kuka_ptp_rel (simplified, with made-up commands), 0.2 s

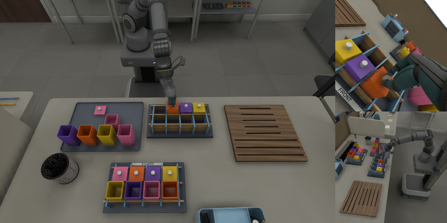R joints -54 33 -44 88 31 30 -7, 580 201 110, 3 5 -100, 99 14 4, 2, tips 13 29 105, 14 49 106, 6 37 52. Torso joints 401. Base. Camera 1009 188 694, -55 -1 -83, 0 100 -1

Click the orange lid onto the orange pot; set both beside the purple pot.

PTP_REL {A1 -0.83, A2 1.02, A3 -0.60, A4 -0.40, A5 -0.80, A6 0.23, A7 1.08}
GRIP(0.0)
